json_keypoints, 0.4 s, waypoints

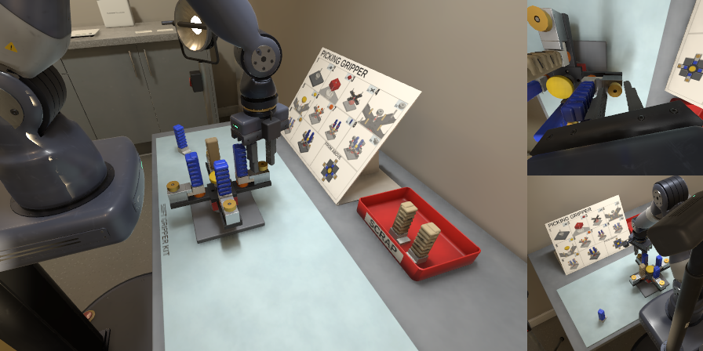R 433 -9 130, 1 0 -100, 94 33 1, 34. Base. Camera 293 -478 466, 23 76 -61, 95 -31 -3
{"arm": {"points": [431.4, -9.1, 249.5, 407.2, -18.0, 129.3, 457.8, -0.4, 129.7]}, "base": [0.0, 0.0, 0.000]}

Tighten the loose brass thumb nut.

{"arm": {"points": [431.8, -9.2, 249.6, 423.3, -33.7, 129.4, 441.7, 16.6, 129.8]}}
